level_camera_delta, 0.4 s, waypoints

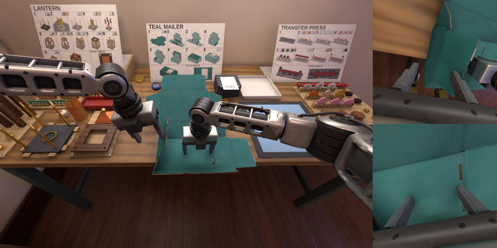R 44 498 313, 0 100 1, 100 0 5, 87. L -115 384 292, 22 98 2, 98 -22 4, 66. Base. Head 3 48. Camera 1333, 0 74 67, 100 0 0

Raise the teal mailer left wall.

R502513497499498500501 L527532503499500500517 E501500
